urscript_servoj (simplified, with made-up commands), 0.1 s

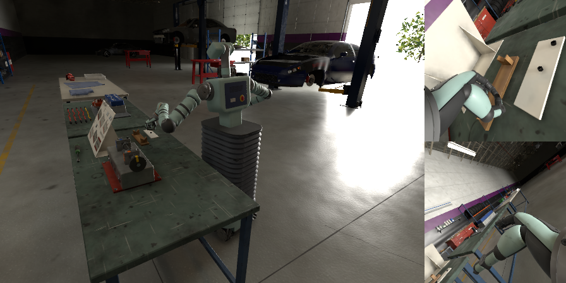R joints -6 73 -23 111 23 35 97, 403 -275 149, 21 98 -6, 98 -20 9, 81, tips 13 -10 103, 18 89 104, 3 90 105. L joints 0 55 -2 126 55 -116 116, 382 433 65, 0 2 -100, -61 -79 -2, 0, tips 15 -29 90, 16 -45 91, 6 -38 53. Torso joints 228. Base. Camera -1099 1230 666, 66 -64 -38, -69 -72 2
right: servoj([-0.1127, 1.2776, -0.4065, 1.9458, 0.4097, 0.6113, 1.7004])
right: rq_move(0)
right: set_thumb([0.013, -0.010, 0.103])
right: set_index([0.018, 0.089, 0.104])
right: set_middle([0.003, 0.090, 0.105])
left: servoj([-0.0073, 0.9537, -0.0433, 2.2009, 0.9639, -2.0232, 2.0216])
left: rq_move(255)
left: set_thumb([0.015, -0.029, 0.090])
left: set_index([0.016, -0.045, 0.091])
left: set_middle([0.006, -0.038, 0.053])
set_torso([0.228])
set_base([0.000, 0.000, 0.0000])

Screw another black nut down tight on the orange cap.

right: servoj([-0.1139, 1.2778, -0.4060, 1.9461, 0.4092, 0.6129, 1.6996])
left: servoj([0.0942, 0.8655, -0.1811, 2.1189, 0.8658, -2.0138, 2.0366])
left: set_thumb([0.015, -0.033, 0.089])
left: set_index([0.017, -0.040, 0.088])
set_base([0.000, 0.000, -0.0002])
